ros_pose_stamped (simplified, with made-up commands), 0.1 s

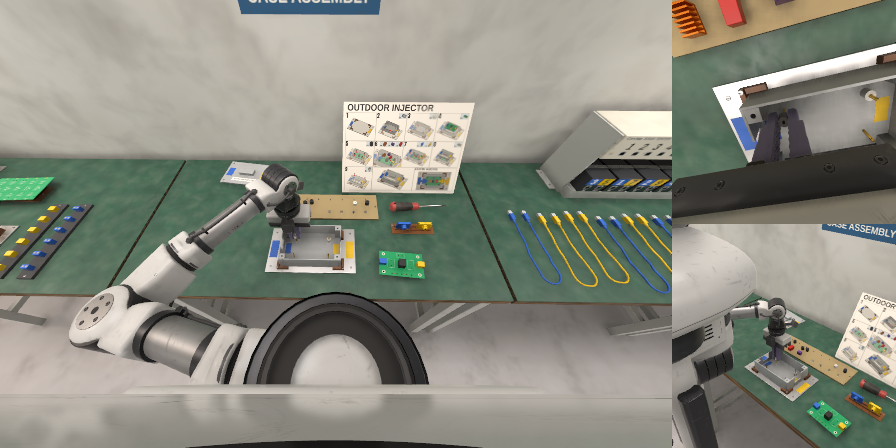R 613 127 46, 0 0 -100, -1 -100 0, 11. Base. Head 0 55. Camera 242 0 630, 57 0 -82, 0 -100 0
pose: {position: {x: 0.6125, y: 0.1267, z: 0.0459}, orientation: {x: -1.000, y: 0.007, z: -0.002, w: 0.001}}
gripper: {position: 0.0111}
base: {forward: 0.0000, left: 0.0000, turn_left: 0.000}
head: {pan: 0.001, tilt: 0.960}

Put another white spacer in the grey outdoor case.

pose: {position: {x: 0.6125, y: 0.1267, z: 0.0409}, orientation: {x: -1.000, y: 0.007, z: -0.003, w: 0.001}}
gripper: {position: 0.0073}
base: {forward: 0.0000, left: -0.0001, turn_left: 0.000}
head: {pan: -0.001, tilt: 0.959}
